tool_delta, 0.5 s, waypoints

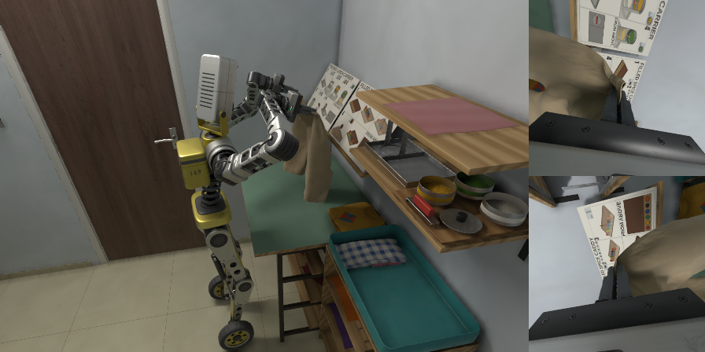R 174 440 1184, 91 34 25, -33 94 -9, 4. L 128 440 1457, 94 34 6, 34 -94 2, 3. Base. Camera 1826, -3 53 85, 100 5 0

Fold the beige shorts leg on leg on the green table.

R500500500500500500502 L500500500500500500501 B500500500
